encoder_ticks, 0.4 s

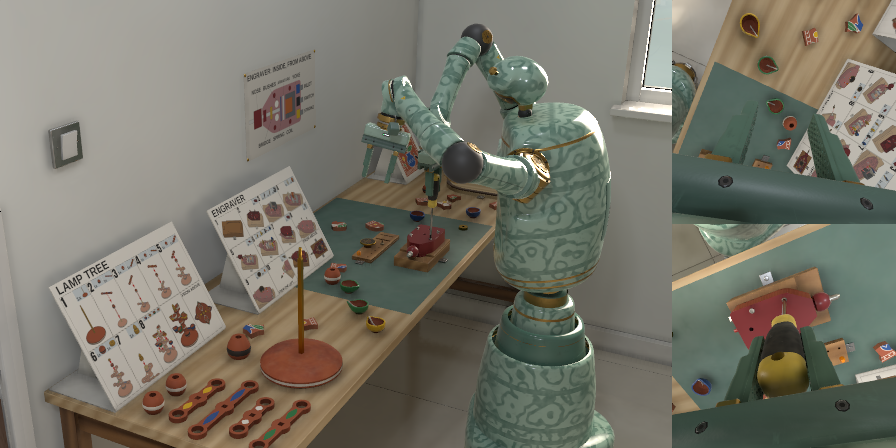R joints 163 -4 -129 118 165 -52 106, 343 4 231, -1 -1 -100, 37 93 -1, 31. L joints 141 60 -98 112 155 -139 13, 454 333 375, 20 18 -96, 98 -1 21, 48. Torso joints 247. Base. Camera 117 2371 1079, 20 -91 -38, -98 -21 1
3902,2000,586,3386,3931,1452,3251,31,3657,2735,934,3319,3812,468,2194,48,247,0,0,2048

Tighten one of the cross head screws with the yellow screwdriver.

3905,1994,581,3392,3925,1468,3281,0,3656,2734,935,3317,3811,468,2193,48,247,0,0,2048
